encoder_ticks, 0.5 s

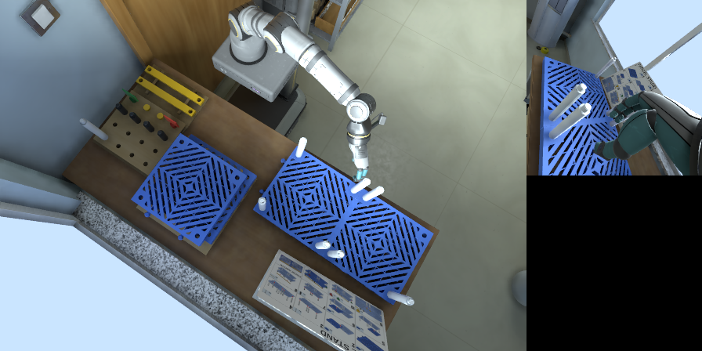R joints -65 43 15 54 -43 52 50, 302 581 240, 9 7 -99, 77 63 11, 45, tips 13 11 104, 17 67 105, 4 68 105. Torso joints 503. Base. Camera 673 485 1264, -18 -13 -98, -55 83 -1
1309,2539,2221,2657,1563,2643,2621,45,13,11,104,17,67,105,4,68,105,503,0,0,2048

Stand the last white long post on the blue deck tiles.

1361,2432,2200,2828,1566,2585,2665,45,13,10,104,17,68,105,4,68,105,503,0,0,2048
